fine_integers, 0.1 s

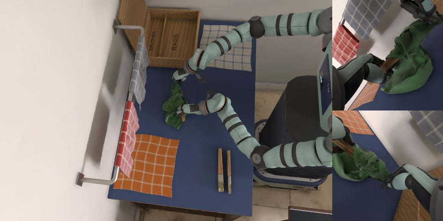R 652 -103 70, 0 0 -100, 98 17 0, 0, tips 10 48 102, 17 35 102, 0 48 108. L 639 39 38, 54 8 -84, -81 -23 -54, 0, tips 14 -43 100, 19 -45 104, 5 -42 103. Base. Camera 519 560 1364, 13 -37 -92, -99 -12 -9
65213,-10291,7004,-20194,-24066,19,0,1040,4752,10161,1726,3464,10232,15,4758,10829,63926,3942,3776,-21172,16326,-5468,0,1353,-4270,10015,1943,-4514,10379,461,-4170,10308,0,0,0

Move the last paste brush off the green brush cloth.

65225,-10302,7023,-20202,-24069,28,0,1640,6993,8778,1488,2118,9415,400,3043,9859,63836,4201,3799,-21178,16334,-5475,0,1639,-6075,8931,1626,-2991,9579,437,-3660,10054,2,12,2
